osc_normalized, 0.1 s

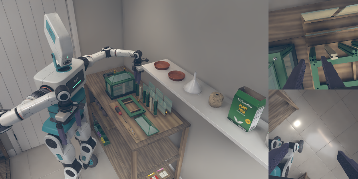R 320 -349 342, 0 0 -100, 0 -100 0, 128. L 414 503 179, 0 0 -100, 72 -69 0, 42. Base. Camera 888 -999 1159, -26 79 -56, 95 32 0

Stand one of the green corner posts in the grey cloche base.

[0.000, 0.000, 0.000, 0.000, 0.000, 0.000, -1.00, 0.001, 0.000, -0.031, 0.000, 0.000, 0.000, 0.35, 0.000, 0.000, 0.000]
